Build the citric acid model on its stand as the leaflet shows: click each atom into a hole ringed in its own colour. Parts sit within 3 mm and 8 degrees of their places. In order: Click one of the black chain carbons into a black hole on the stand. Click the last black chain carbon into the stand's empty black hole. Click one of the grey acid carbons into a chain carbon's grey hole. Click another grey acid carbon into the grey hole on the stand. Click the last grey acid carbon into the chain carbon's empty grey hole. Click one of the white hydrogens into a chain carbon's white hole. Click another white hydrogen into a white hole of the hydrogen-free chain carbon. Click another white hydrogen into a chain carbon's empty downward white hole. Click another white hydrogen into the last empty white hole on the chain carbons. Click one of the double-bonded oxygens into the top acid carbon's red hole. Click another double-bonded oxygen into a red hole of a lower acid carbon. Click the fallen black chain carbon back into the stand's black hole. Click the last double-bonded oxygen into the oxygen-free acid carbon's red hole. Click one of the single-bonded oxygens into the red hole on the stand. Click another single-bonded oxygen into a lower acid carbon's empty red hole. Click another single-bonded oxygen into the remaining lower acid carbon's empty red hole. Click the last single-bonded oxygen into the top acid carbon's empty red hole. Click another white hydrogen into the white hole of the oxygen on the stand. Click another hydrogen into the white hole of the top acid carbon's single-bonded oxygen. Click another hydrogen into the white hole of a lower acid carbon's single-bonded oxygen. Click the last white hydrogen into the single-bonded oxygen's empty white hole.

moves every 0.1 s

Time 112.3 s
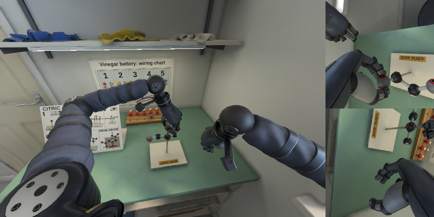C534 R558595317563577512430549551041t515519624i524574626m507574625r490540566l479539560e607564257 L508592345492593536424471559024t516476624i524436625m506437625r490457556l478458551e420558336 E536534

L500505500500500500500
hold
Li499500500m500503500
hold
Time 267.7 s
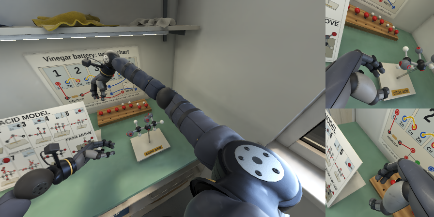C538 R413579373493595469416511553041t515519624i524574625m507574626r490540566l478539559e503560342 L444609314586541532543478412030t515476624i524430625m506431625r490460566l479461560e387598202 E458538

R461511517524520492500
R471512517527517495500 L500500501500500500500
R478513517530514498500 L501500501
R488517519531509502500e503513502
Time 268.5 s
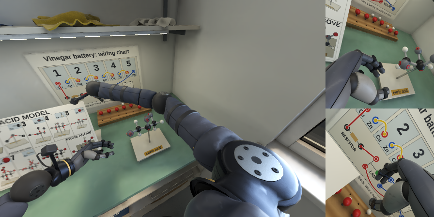C538 R403593396489586550433457560041t515519624i524575625m507575626r490540566l478539559e505567342 L444608314586540532543479412030t515476624i524430625m506431625r490460566l479461560e387598202 E458538

R536539538513478500500e554519516
R536540536507479496500e544506511
R534540531502482493500
R526534524498488489500
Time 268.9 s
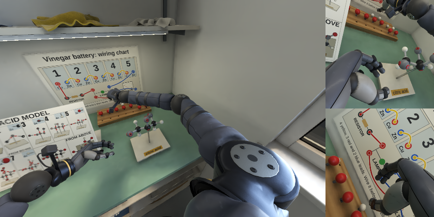C538 R417610411477580555417455531041t515519624i524575625m507575626r490540566l478539559e523572347 L444609314586541532543479412030t515476624i524430625m506431625r490460566l479461560e386598202 E458538

R518525517495495486500
R510515510494499486500
R506509504495500488500
R503504501497500492500
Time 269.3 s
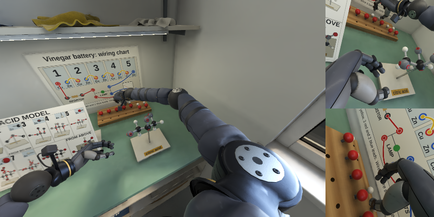C538 R424619416491587548408474530041t515519624i524575625m507575626r490540566l478539559e518564348 L444609314586540532543479412030t515476624i524430625m506431625r490460566l479461560e387598202 E458538

R501502500
hold
hold
R499509502498501499500
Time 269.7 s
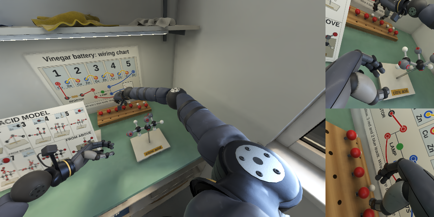C538 R424619416493588547408477530041t515519624i524575625m507575626r490540566l478539559e517564347 L444609314586540532543479412030t515476624i524430625m506431625r490460566l479461560e386598202 E458538

R499518504497501499500
R499520505498501499500 L499500500
R499516505
R499514504
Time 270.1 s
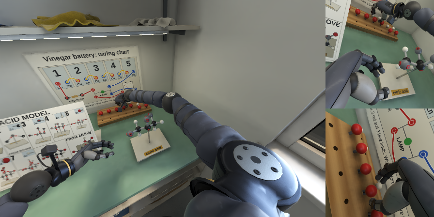C538 R424627418495589545408479532041t515519624i524575625m507575626r490540566l478539559e511569345 L444609314586540532543479412030t515476624i524430625m506431625r490460566l479461560e386598201 E458538

R500513503
hold
R500502501
hold
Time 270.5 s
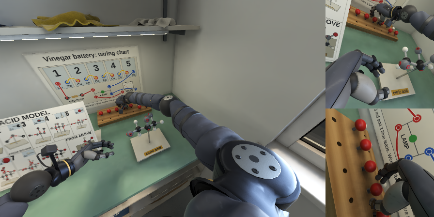C538 R424630419495589545408479532041t515519624i524575625m507575626r490540566l478539559e509571343 L444609314586540532543479412030t515476624i524430625m506431625r490460566l479461560e386598202 E458538

Rt500505500i500496500m500495500
Rt500506500i500495500m500494500
Ri500495500m500494500
R500500500t500504500i500495500m500494500
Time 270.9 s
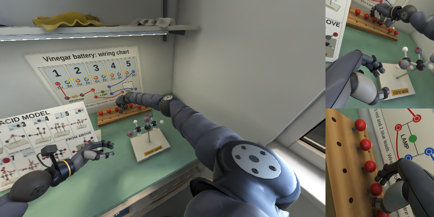C538 R424630419495589545408479532031t515524624i524570625m507569626r490540566l478539559e509571343 L444609314586540532543479412030t515476624i524430625m506431625r490460566l479461560e386598202 E458538

Rt500504500i500495500m500494500
Rt500504500i500495500m500494500
Rt500499500i500495500m500499499
Ri500495500
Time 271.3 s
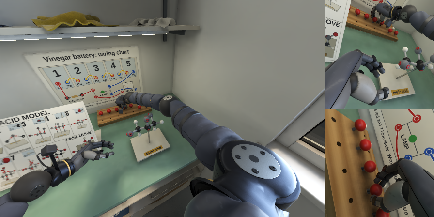C538 R424630419495589545408479532025t515525625i524565626m507565626r490540566l478539559e509571343 L444609314586540532543479412030t515476624i524430625m506431625r490460566l479461560e386598202 E458538

Rt500503499i500499500m500497499
Rt500509498i500499499m500495499r500500499l500500499
Ri500500499r500500497l501500497
Ri499498499
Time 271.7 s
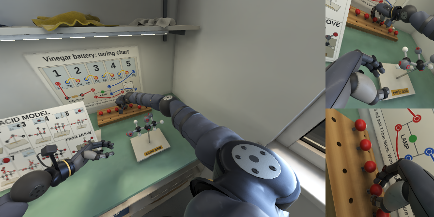C538 R424630419495589545408479532023t515526624i524564625m507564626r490540565l479539558e509572343 L444609314586540532543479412030t515476624i524430625m506431625r490460566l479461560e386598202 E458538

Rr500500497
Rr500500497l500500498
Rl500500498
Rm499495499r500501497l500500498
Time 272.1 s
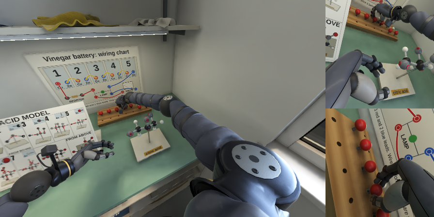C538 R424630419495589545408479532023t515526624i523564625m507564626r490540561l479540555e509572343 L444609314586540532543479412030t515476624i524430625m506431625r490460566l479461560e386598202 E458538

Rm499495498l500501498
Rt501508499
R501500500r499501498
Ri500497499m500495498l500501499
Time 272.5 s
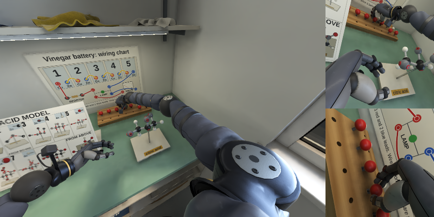C538 R424630419495589545408479532023t516526624i523564625m506564625r490541559l479540553e509571343 L444609314586540532543479412030t515476624i524430625m506431625r490460566l479461560e386598202 E458538

Rt500508498
Rr500501499
Rl500500499
R500496500m500494498r500501499
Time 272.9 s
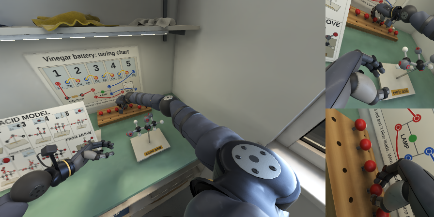C538 R424630419495589545408479532023t516526624i524564625m506564625r490542557l478541552e509571343 L444609314586540532543479412030t515476624i524430625m506431625r490460566l479461560e386598202 E458538

R500488500t499509498e503490503
R500482500e505486504
R500481500r500501499
R500486499t500509498
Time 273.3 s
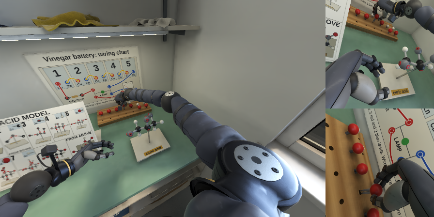C538 R424624419495589545408479532022t515527624i524564625m506564625r490543557l478541552e511567345 L444609314586540532543479412030t515476624i524430625m506431625r490460566l479461560e386598202 E458538

R500493500l500501499
R500498500
hold
hold
R501494497503496497500 L507505503499500501500t500496500i500504500m500504500
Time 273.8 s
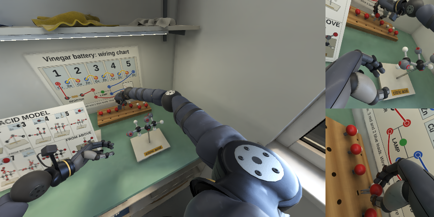C538 R424622419495589545408479532022t515527624i524564625m506564625r490543556l478542551e511566345 L444609314586540532543479412030t515476624i524430625m506431625r490460566l479461560e386598202 E458538

R501489493508491494500 L514512507498500503500
R503486489512486492500 L524519511497500505500t500501500i500499500m501500500
R505486485515482490500 L532525514496500507500t500492498i499503499m500504498r500500499l500500499
R507486481517480488500 L539529518496500509500t500499500i500501500m500501500r500500501l501500500e521516533
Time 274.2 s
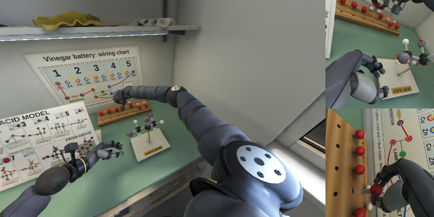C538 R425617416496583556402485515022t515527624i524564625m506564625r490543556l478542551e519561348 L451615317583546530544478413026t515474624i524432625m506433625r490460566l479461560e391603210 E458538

R508486478517478487500 L541530519495499510500t501489497i499506499m500506498r500500499l500500499
R510487476517477487500e525481506 L540527518496499510500t502480493i499510497m499510496r500500497l501500497
R512487475517477487500e524480504 L536522516496499510500t500503501i500499501m500498501r500499500l500500501
R514488473517477486500e525479502 L529516514497499510500i501496502r500500501l500500501
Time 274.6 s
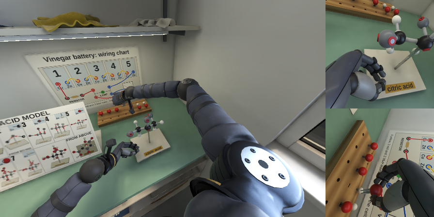C538 R428611407488567574402505480022t515527624i524564625m506564625r490543556l478542551e530554350 L468629325576559527547479415001t516458620i523441623m506442622r490460564l479461558e403610224 E458538

R515489470516477486500e523479501 L522511511498499508500r500500502
R515489468515477485500 L513508507499499505500
R515487467515477484500 L506508504499499503500
R517487465515478483500 L502511501
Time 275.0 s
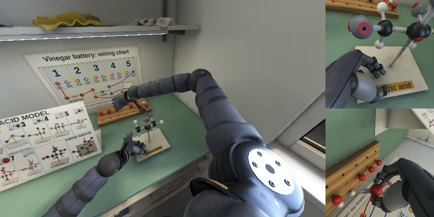C538 R435604392471549582421537450022t515527624i524564625m506564625r490543556l478542551e539544350 L476634330569568526551481416021t515472624i524435626m506435625r490460566l479461559e409611231 E458538

R519487464514478483500 L500511499
R520486463513478482500 L500511498
R521484463512478480500 L499513497
R522482463511478479500m500493497e515482494 L499517496
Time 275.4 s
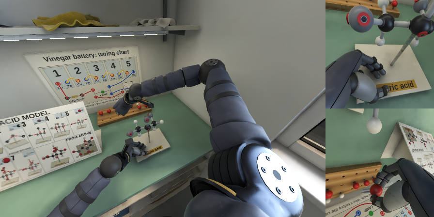C538 R443598377456542580454565440022t515527624i524564625m506564625r490543556l478542551e547535348 L476637330569567528551483416021t515472624i524435626m507436624r490460566l479461559e410613230 E458538

R523481463510478479500 L499520496498500501500
R524481464509478479500 L499520496
R525480465508478479500 Lm498497503
R526479466506478478500 Lm498497504
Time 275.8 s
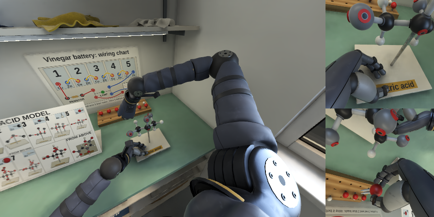C538 R453590360444546569497582443022t515526624i524563625m506564625r490543556l478542551e553528346 L476637330568567529551485415021t515472624i524435626m508437622r490460566l479461559e410614230 E458538

R527479466505479477500e504478490 Lm498496505
R528479467505479477500e503478490 Lm497496505
R530480468504478477500e503480490 Lm497495505
R534483469503479476500e503482490 Lm496495505
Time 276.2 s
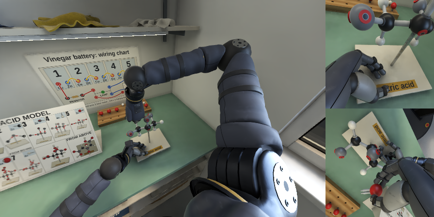C538 R466581345441560555541580456022t515526624i524563625m506564625r490543556l478542551e556520342 L476637331568567529551485415021t515472624i524435626m508437624r490460566l479461559e410614230 E458538

R537487470503481475500e501483490 Lm496494505
R537493472503483476500e500486492
R536498475503486479500e499488493 Lm496493505
R531504482504489483500e498490494 Lm495493505
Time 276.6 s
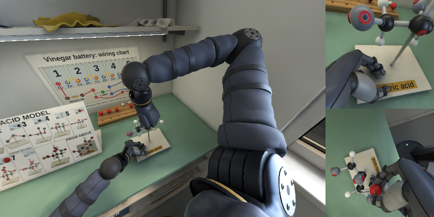C538 R483578331451575544574562476022t515526624i524563625m506564625r490543556l478542551e558514338 L476637331568567529551485415021t515472624i524435626m507437624r490460566l479461559e410614230 E458538

R524509491505492486500
R512511502503496491500 Lm495492505
R501510509501499496500
R498506508500500498500 Lm495492505
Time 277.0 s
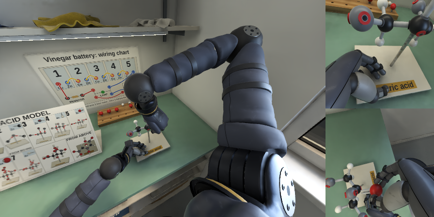C538 R489582330458579545584553485022t515526624i524563625m506564625r490543556l478542551e556513338 L476637331568567529551486415021t515472624i524435626m506436624r490460566l479461559e410614230 E458538

R498502504 Lm496491505
Lm496490506
hold
L499522495m496489506
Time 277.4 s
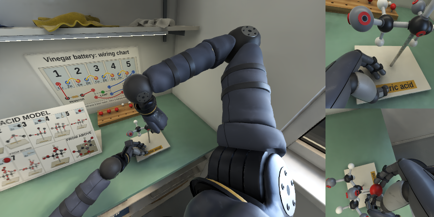C538 R489583330459579545584552485022t515526624i524563625m506564625r490543556l478542551e556513338 L476636331568567529550486415021t515472624i524435626m506436625r490460566l479461559e410613230 E458538

hold
R499501503 Lm496489505
R498501504 Lm496488505
R498501504
hold
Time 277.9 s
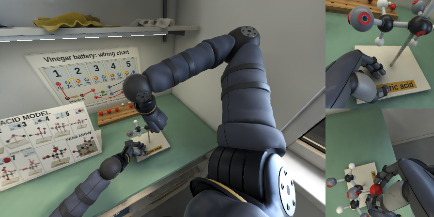C538 R489583331459579545584552485022t515526624i524563625m506564625r490543556l478542551e555513338 L476636331568567529550486415021t515472624i524435626m506436625r490460566l479461559e410614230 E458538

Lm497488505
Lm497487505
R499501503
R498503504501500501500
R498504505
R498504506 Lm496487505
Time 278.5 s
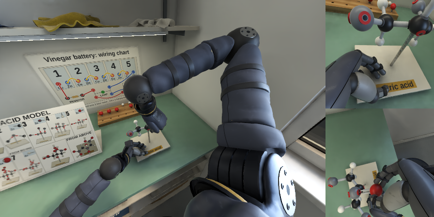C538 R488584332458578546584553486022t515526624i524563625m506564625r490543556l478542551e555514339 L476636330568567529551486415021t515472624i524435626m506435625r490460566l479461559e410614230 E458538

R498503506500499500500
R498503506
R498503506 Lm496486505
R497503506
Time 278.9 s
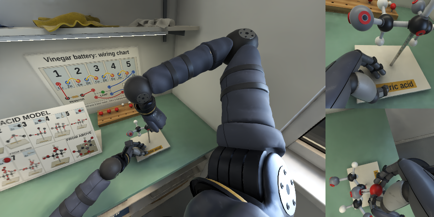C538 R488585334457578545584553487022t515526624i524563625m506564625r490543556l478542551e555514339 L476636330568567529550486415022t515472624i524435626m506435625r490460566l479461559e410614230 E458538

R497503505
R498503504 Lm496486506
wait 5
R499502503
hold
hold
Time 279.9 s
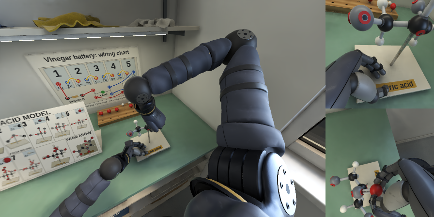C538 R487585334457578545584553487022t515526624i524563625m506563625r490543556l478542551e555515340 L476636330568567529550486415022t515472624i524435626m506435625r490460566l479461559e410614230 E458538

R498503505t500512497m500492497 Lm496486506
R498504507t501521494i499493498m499488495r500499501l501499501
R497504508499500499500t502529490i498489497m499485493
R496505509
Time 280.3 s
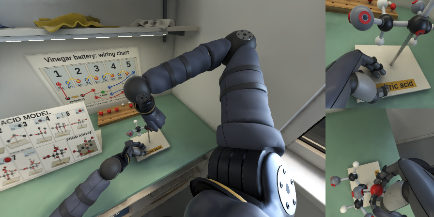C538 R487585335458579545584553487021t515527624i523562625m506563625r490542557l478541552e555515340 L476636331568567529551486415022t515472624i524435626m506434626r490460566l479461559e409614231 E458538

Rm500485493r500501499
Rl500501499
hold
hold
R496506509
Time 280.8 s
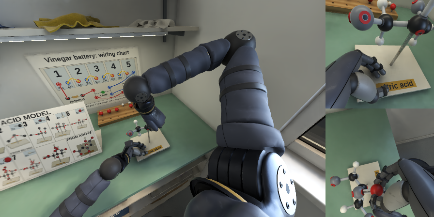C538 R487585335458579545584552486021t515527624i523562625m506563625r490543556l478542551e554515341 L476636331568567530551486415022t515472624i524435626m506433626r490460566l479461559e409614231 E458538

R495507510 Lm495488505
hold
hold
Lm495490505
Rt504528490i499488496m499486495
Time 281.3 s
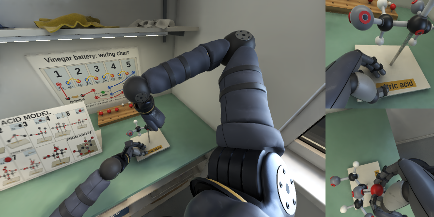C538 R487586336458579545584552487021t514527624i523562625m506563624r490543556l478542551e554516341 L476636331568567530551486415023t515472624i524435626m506433626r490460566l479461559e409614231 E458538

Rt504532488i498486495m499484494
R495507511t504534486i498485495m499483493 Lm496490504
R494508512t505535485i498485494m499482492 L499524498
Lm496491504
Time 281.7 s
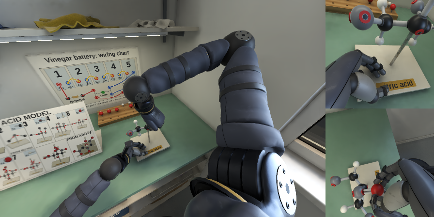C538 R486586336458579545584552487020t514528624i524562625m505564625r490543556l478542551e554516341 L476636331568567530551486415023t515472624i524435626m507432626r490460566l479461559e409614231 E458538

R495508512
Rt505534486 Lm495493504
hold
Rt506535485i497485495m501481492 L498524499m495494503
R494509513t506536484i497484494 L498525498
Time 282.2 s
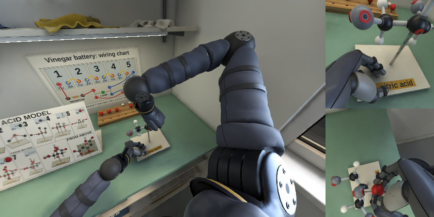C538 R487586336458579545584553487020t513528624i524561624m505564625r490543556l478542551e554516341 L476636331568567530551487415023t515472624i524435626m507432626r490460566l479461559e409614231 E458538

R493509514 L498527497m495495503
Rm500480491 L498527497m495496503
Rt506536484 Lm495498503
Lm495499503
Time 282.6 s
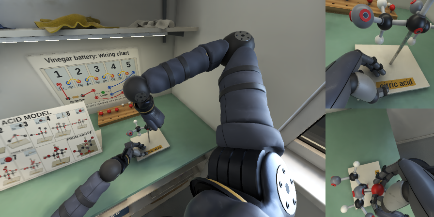C538 R486586337458579545584552487020t513529623i525561624m506565625r490543556l478542551e554516342 L476636331568567531551487415024t515472624i524435626m507430626r490460566l479461559e409614230 E458538

Lm495500503
Lm495501503
R493510514t506537483m499479491 Lm495502502
R493510515 Lm495502502
Lm495503502
hold
Lm495504501
L498527498m495505501
hold
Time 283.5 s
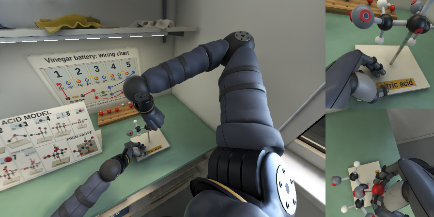C538 R486586337458579545584553487019t512529623i525561624m505565625r490543556l478542551e554516342 L476636331568566531551488415024t515472624i524435626m507431626r490460566l479461559e409614230 E458538

R494508512 L498526499m495506500
R495506509t507535485m500480492
R497505507 L498525499m495506500
R498503505 L498524499m496506500
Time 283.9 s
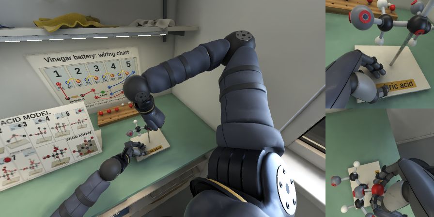C538 R487585336458579545584552486020t513529623i525561624m505565625r490543556l478542551e554516341 L476636331568566530551487415022t515472624i524435626m506434625r490460566l479461559e409614230 E458538

R499501502 L498523498
R499500501e499495497 L499522497
R499500501t505534485i496485494 Lm497498503
Lm497494505
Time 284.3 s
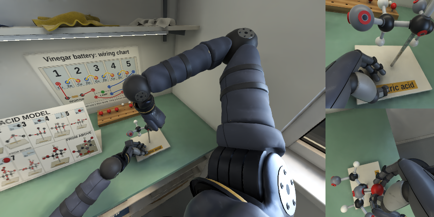C538 R487585334458579545584552486020t514529623i524562625m505565625r490543556l478542551e555514339 L476637331568567529551485415018t515472624i524435626m505442622r490460566l479461559e410614230 E458538

R500501501 Lm497492505
Lm497491506
Lm497489506
R500502501500500501500t503527490i498488496m500484494 Lm497488506
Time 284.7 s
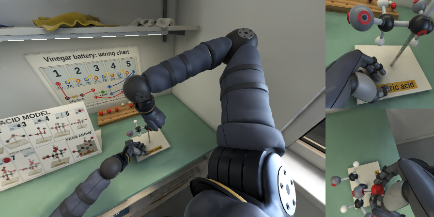C538 R487585334458579545584552486020t514529623i523562625m505565625r490543556l478542551e555514339 L476637331568567529551485415018t515472624i524435626m505441623r490460566l479461559e410614230 E458538

R500503501500500502500t502518494i499492497m500489496 Lm497487507
Rt501506499i500497499m500496499 Lm497485507
Rt500499500i500501500m500501500 Lm497484507
Rt500499500i499502500m500502500 Lm498483507
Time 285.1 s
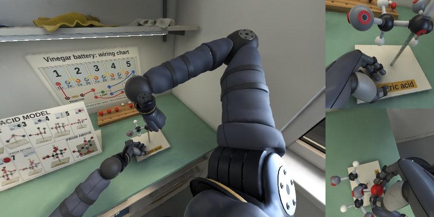C538 R487585334457578545583554486024t514526624i524563625m505566626r490543556l478542551e556515339 L476637330568567529551485415019t515472624i524435626m505440623r490460566l479461559e410613230 E458538

Rt500498500i499503500m500503500 Lm498482507
Rt500497500i500504500m500504500 Lm498481508
Rt501493500i500508500m500507500r500498503l501498503 Lm499480508
Rt501495500m501505499r500499503l500499503 Lm499479508
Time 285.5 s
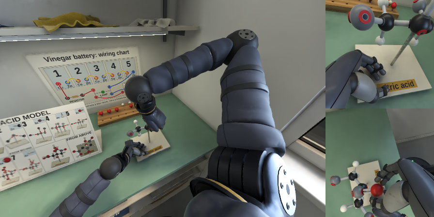C538 R487585334457578545583554486035t514522624i523570625m505572626r490542558l478541552e556515339 L476637330568567529551485415019t515472624i524435626m506440623r490460566l479461559e410614230 E458538

Ri500505500r500498507l501498505 Lm499478508
Rm501501500r500500504l500499503 Lm499477508
Rr500500504 Lm499476508
Rr500500502l500500502 Lm498476508
Rr500500502 Lm498475508
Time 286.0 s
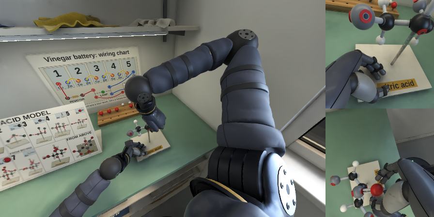C538 R487585334457578545583554487039t514520624i523573625m506574625r490541564l478540557e556515340 L476637330568567529551485415020t515472624i524435626m506439623r490460566l479461559e410614230 E458538

hold
Rr500499501l500500502 Lm498474507
Rr500499501 Lm497474507
Rr500499501l501500501 Lm497473507
R500502504
Rr500500501l501499501 Lm497473507
Lm497473507
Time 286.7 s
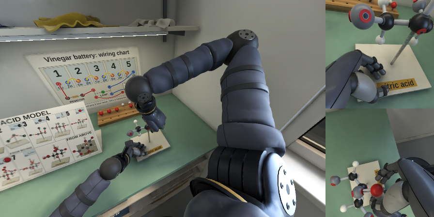C538 R487585335457578545583554487039t514520624i523573625m506574625r490540566l479539560e556515340 L476637330568567529551485415020t515472624i524435626m506438623r490460566l479461559e410614230 E458538

hold
Lm497472507
hold
R502498501
R506491497
R507487496497501501500
